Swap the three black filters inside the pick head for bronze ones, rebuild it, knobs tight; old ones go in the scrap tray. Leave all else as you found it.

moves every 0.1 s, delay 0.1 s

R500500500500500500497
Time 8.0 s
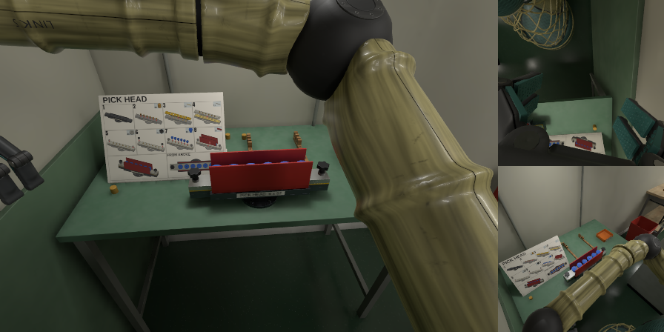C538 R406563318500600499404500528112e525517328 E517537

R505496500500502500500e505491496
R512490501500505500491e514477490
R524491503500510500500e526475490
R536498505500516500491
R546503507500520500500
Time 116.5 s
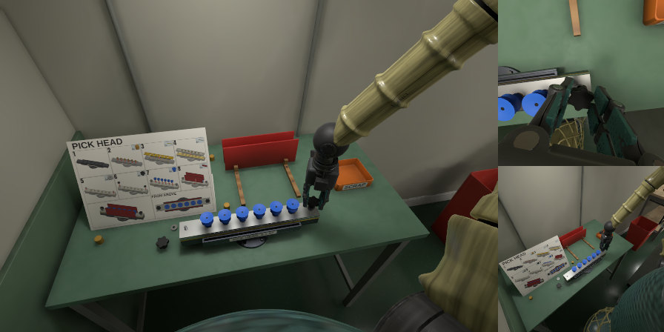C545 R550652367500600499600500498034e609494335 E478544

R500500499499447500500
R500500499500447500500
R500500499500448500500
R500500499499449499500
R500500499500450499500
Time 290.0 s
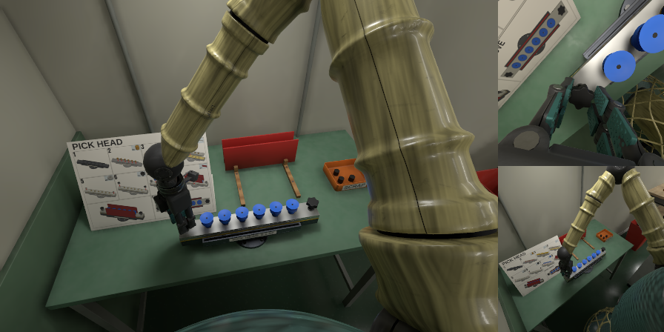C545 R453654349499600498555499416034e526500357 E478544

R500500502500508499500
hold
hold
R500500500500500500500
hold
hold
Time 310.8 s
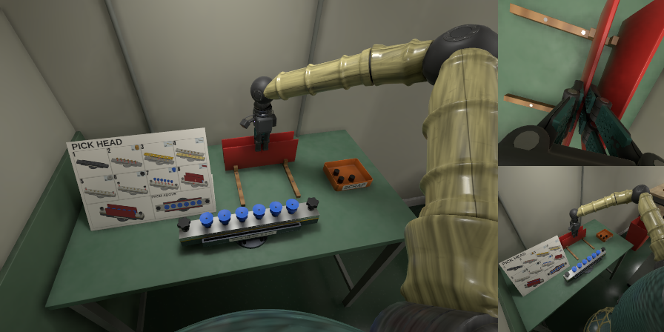C545 R511654434500600499480501598005e601547371 E478544

hold
R499484498e504496497
R499469495e507490494
R498466484e510486491
R496472470500500499500e511486490
R495479460
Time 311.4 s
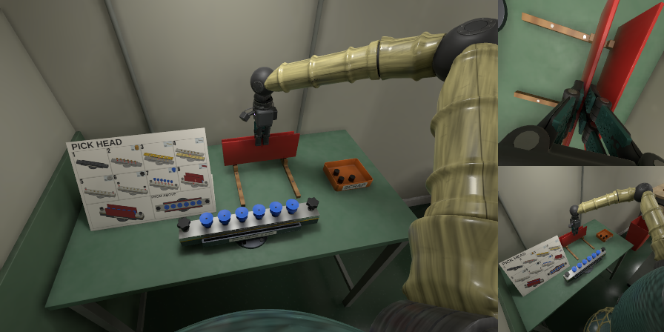C545 R511643429500600499480500598005e606541367 E478544

R495483455501500499500
R495485452
R494485451
R494485451500500499500
R494485452
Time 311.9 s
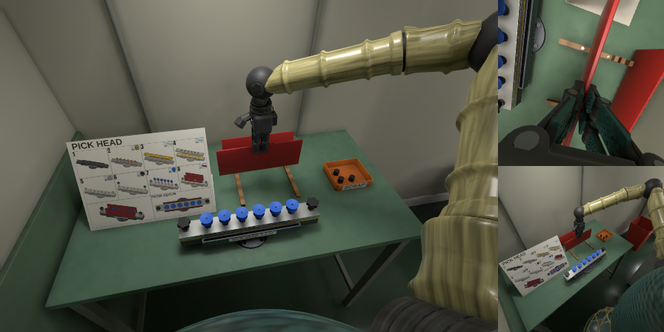C545 R508634403501600501480499598005e613534360 E478544

R494485451500500499500
R494485451501500499500
R494485452
R494485452
R495485451500500499500e502491494
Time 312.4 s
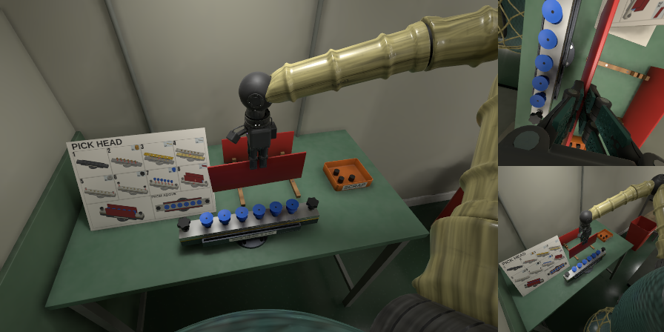C545 R506626377502600503480497598005e616528355 E478544

R495486452501500499500
R494488453
R494492455500500499500
R495507466
R497523479
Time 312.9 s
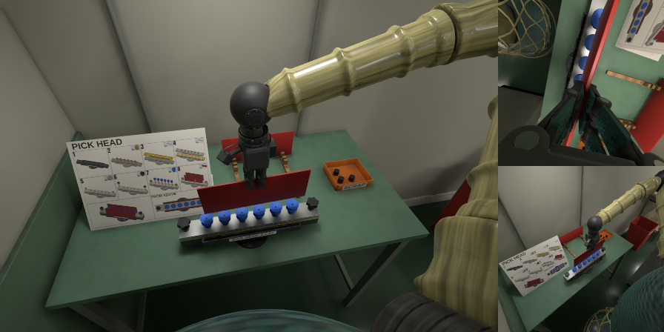C545 R503620352504600506480495598005e613521354 E478544

R499532490
R500532497
R500528499
R500522499
R499513499
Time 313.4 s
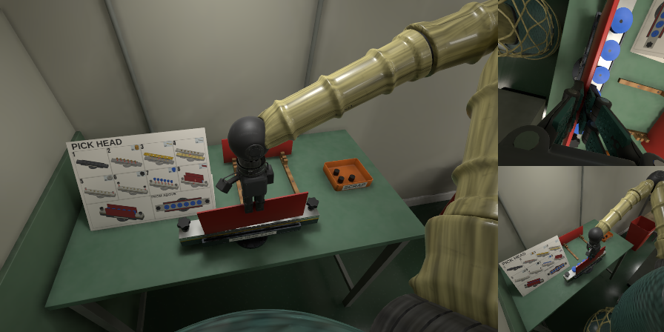C545 R503637348504600505480496598005e607527360 E478544

hold
hold
hold
R500500499
R499502500
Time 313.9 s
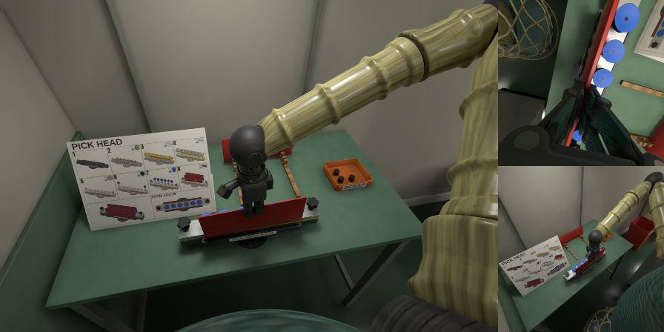C545 R503639348504600505480496598005e607527360 E478544

R498504500e499506504
R499504500e499506503
R500505500
R500504499
R500502498499500500500
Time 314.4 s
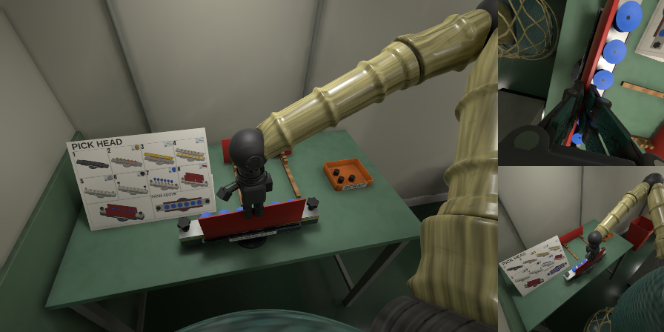C545 R503641348504600505480496598005e607529362 E478544

R500501497
R499500497
R498500497
R499500496
R499501497498499500500
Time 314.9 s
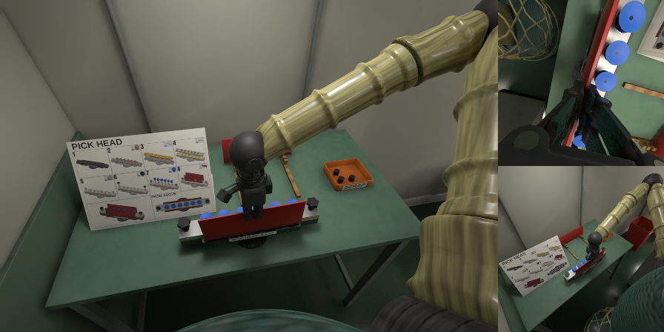C545 R503642347504600504481496598005e606529362 E478544

R497501500497498499500
R496502501496498499500
R496502501
R498502501497499500500
R499502502497500501500
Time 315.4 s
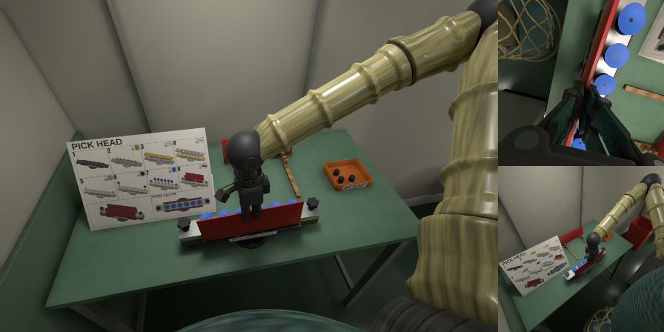C545 R501643347505600501480500598005e604530363 E478544

R499503502498500502500
R500504502499500503500
R501504501500500503500
R501503500500500503500
R501503500
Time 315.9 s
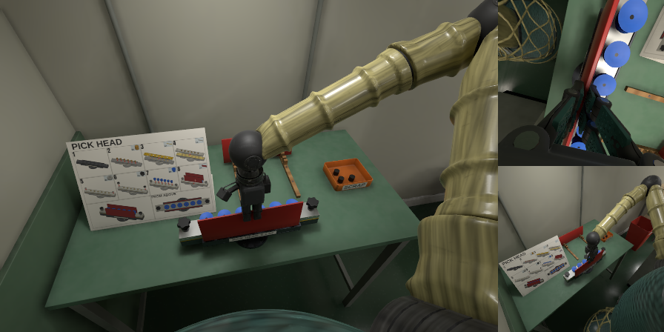C545 R502645348502600499480501598005e607533363 E478544

R501504500499500501500
R501504500
R500505500
R500505500
hold
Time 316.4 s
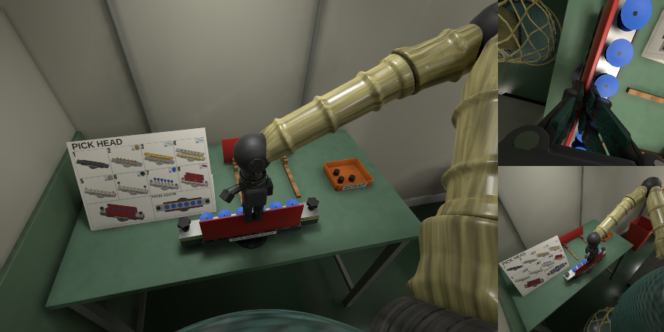C545 R503648349500600498480502598005e608535363 E478544

hold
hold
hold
R500500500500500500510
R500500500500500500507
hold
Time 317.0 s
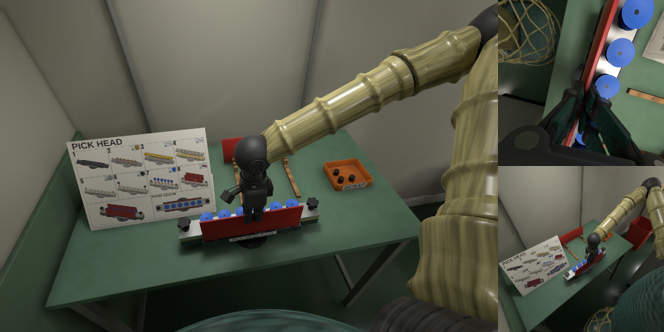C545 R503648349500600498480502598014e609535363 E478544

hold
R499499499500500500519
R499486500
R500472502
R501472512
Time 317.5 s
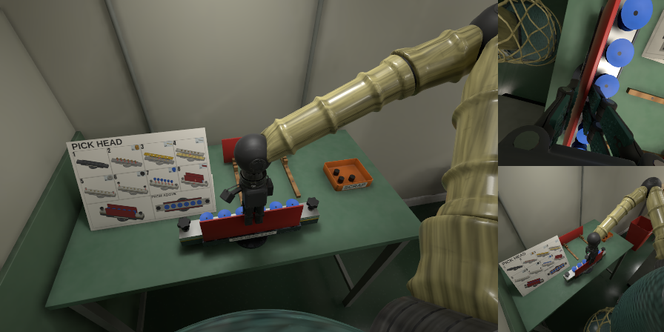C545 R503644349500600498480502598032e611532360 E478544

R501480525
R502490541e507505497
R503497551
R504500556
R504499558
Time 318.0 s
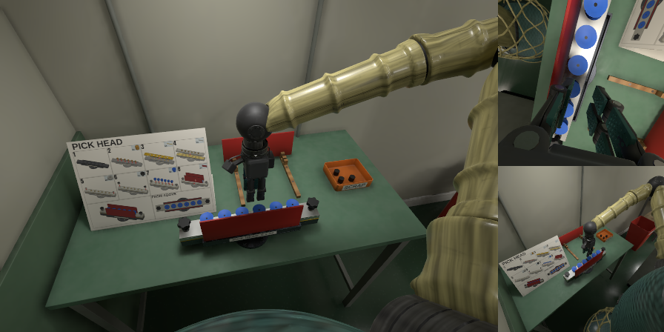C545 R504637369500600497480502598032e615534359 E478544

R504500559
R504500559
R504500560
R504500560e488507510
R503500559e486508511
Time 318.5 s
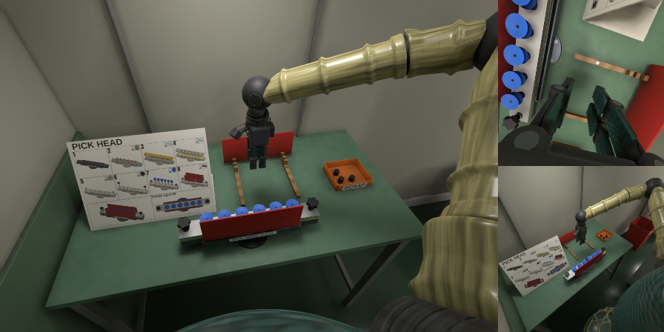C545 R506637402499600497480503598032e610537363 E478544

R503500559502500500500e484507511
R503500559e481507512
R504500558e479508513
R503501552
R503504543
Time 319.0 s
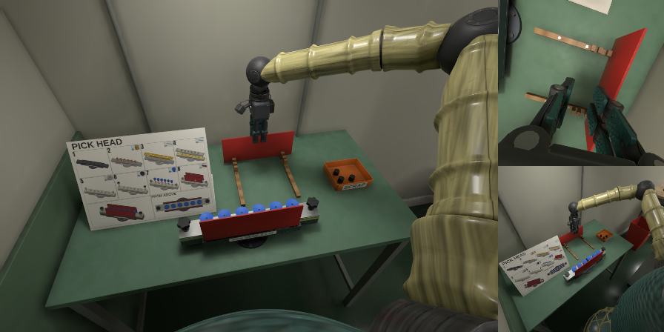C545 R508637435499600498480502598032e600541369 E478544

R501511528
R500518514
R499514505
hold
hold
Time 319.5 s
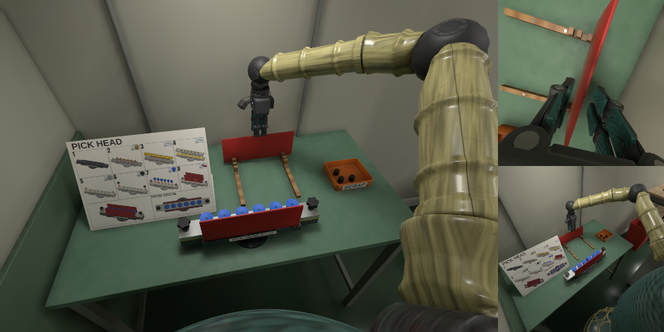C545 R509643446499600499480501598032e595545372 E478544

hold
R500512500
R500523501
R500525499
R500518498
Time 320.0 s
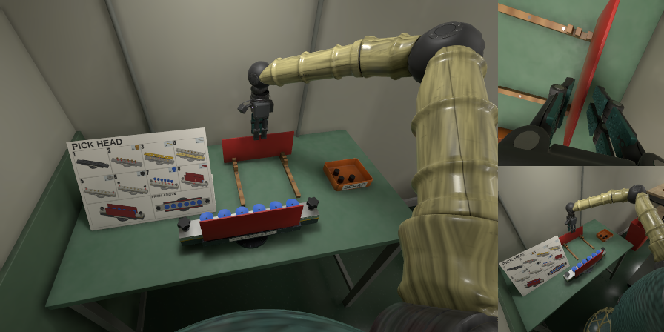C545 R509650446500600499480501598032e594548374 E478544

R500510497501500500500
R499504498
hold
hold
R500499500500500500468
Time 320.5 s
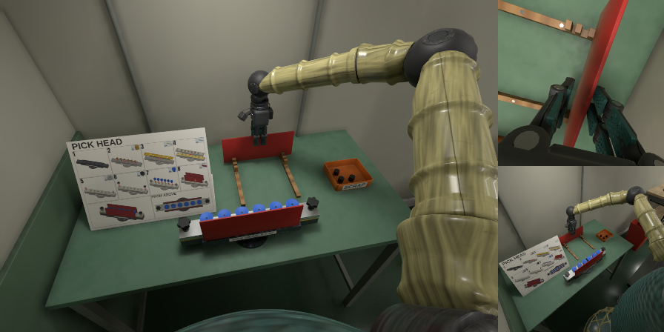C545 R509654445500600500480500598032e594549374 E478544

R500499499
hold
hold
hold
hold
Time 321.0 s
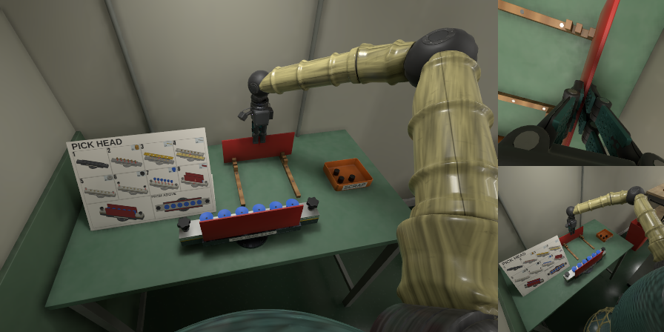C545 R509654445500600500480500598005e594549374 E478544

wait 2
R500484499
R501470496
R504469483
R507476470499500499500
R511484460
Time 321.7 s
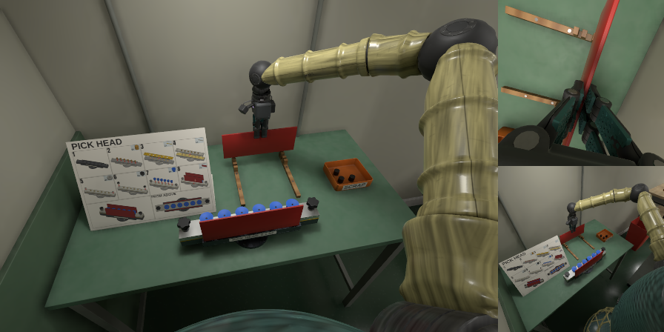C545 R511642438500600500480500598005e601543370 E478544

R513491454499500499500
R513493451498500498500
R510492450
R505492449
R500492449498500499500
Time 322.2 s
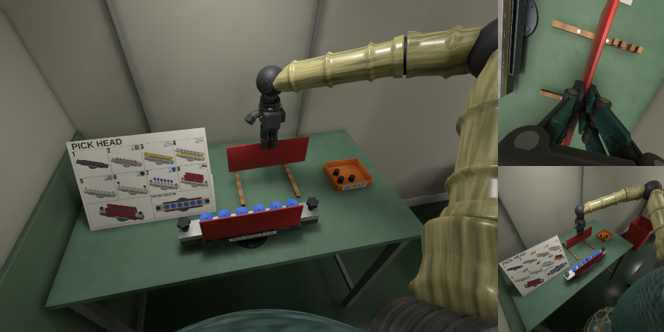C545 R517638412502600498480502598005e616539360 E478544

R494492450498500498500
R488493451498500498500
R481493452
R477492453498500499500e489493504
R474492455e484490506
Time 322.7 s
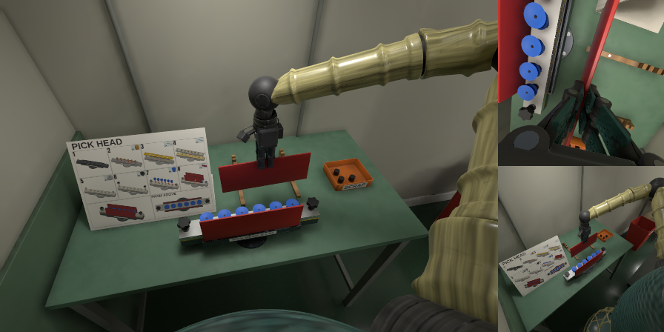C545 R510634385505600496481505598005e616534358 E478544

R474494458498500499500e480487507
R477499463
R481504470
R488513482
R495520493499500500500
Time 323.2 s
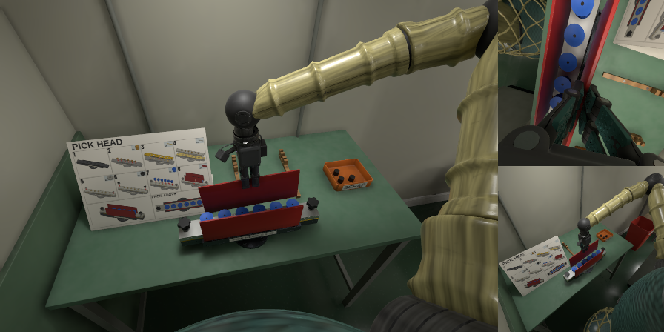C545 R500636368506600495481506598005e606530362 E478544

R499514498
R499504500
hold
hold
hold
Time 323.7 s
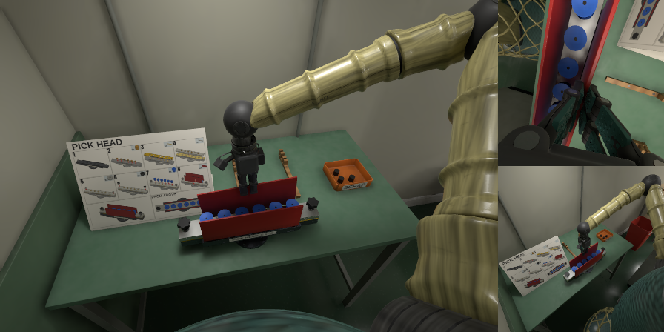C545 R499639367506600494481507598005e605531364 E478544

R500501500
R500503500
R500504500
R499504499
R499504500
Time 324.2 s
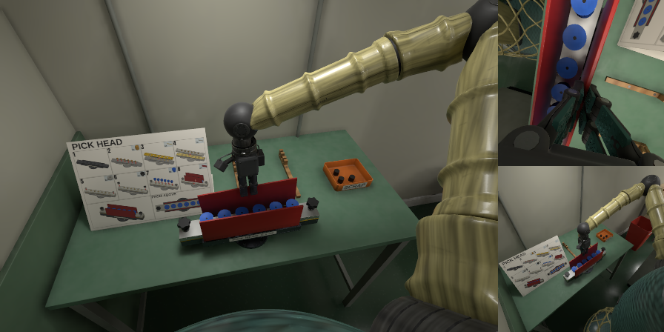C545 R499641367506600494481507598005e604532364 E478544

R499503501
R500502502501500500500
R499501502502500499500
R498500502502500499500
R498500502
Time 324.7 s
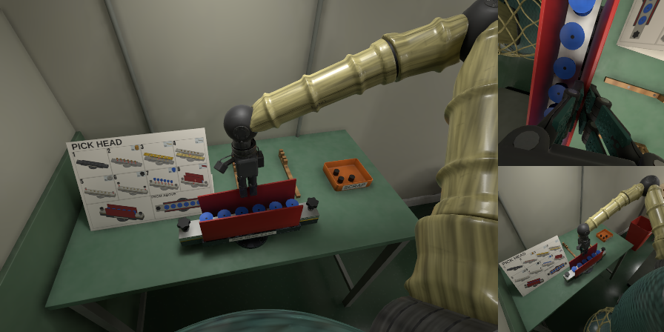C545 R499643368506600495480506598005e603532364 E478544

R498500501
R498501499502500500500
R497501498503500500500
R497501497503501501500
R498501496503500501500
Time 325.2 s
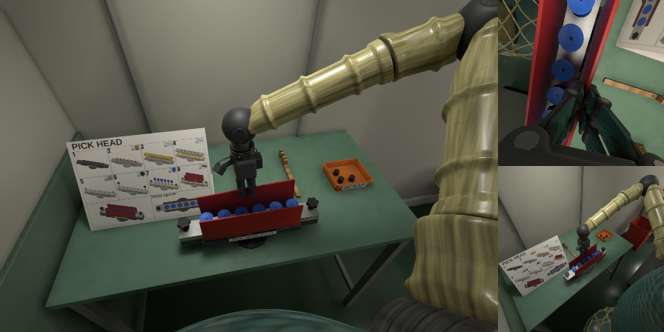C545 R498644367505600497480504598005e602532365 E478544

R500502496502500501500
R500503496501500502500
R501503497500500502500
R501503498499500502500
R502503499499499502500
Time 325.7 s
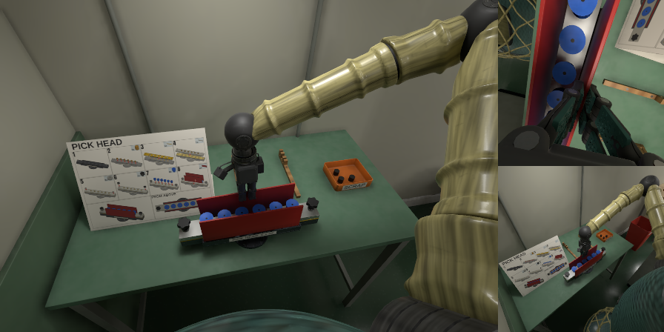C545 R498645366502600499480501598005e604533364 E478544

R502504500500499502500
R502504499
R502503499
R501504500
R500505500
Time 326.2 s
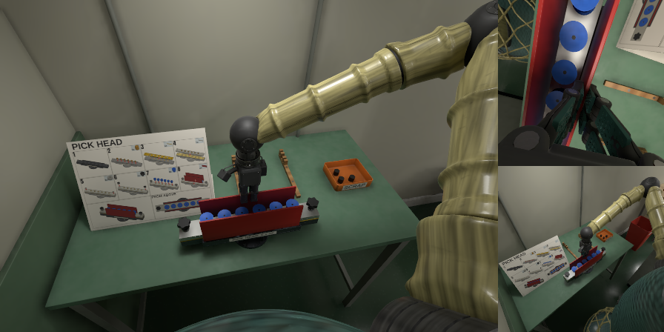C545 R500648366500600499480501598005e606535364 E478544

R500504500
hold
hold
R500499500
hold
R499499500500500500500
